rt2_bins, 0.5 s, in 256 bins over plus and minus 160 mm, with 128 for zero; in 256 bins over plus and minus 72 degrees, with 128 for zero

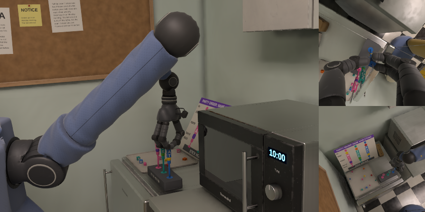R 387 -623 165, -5 3 -100, -73 68 5, 6, tips 0 -16 159, 15 8 159, -15 16 160. Base. Camera -1040 -617 597, 98 2 -18, 1 -100 -5

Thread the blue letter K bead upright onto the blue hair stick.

0 128 129 127 128 128 128 227 128 121 129 128 133 128 128 135 129 128 128 128
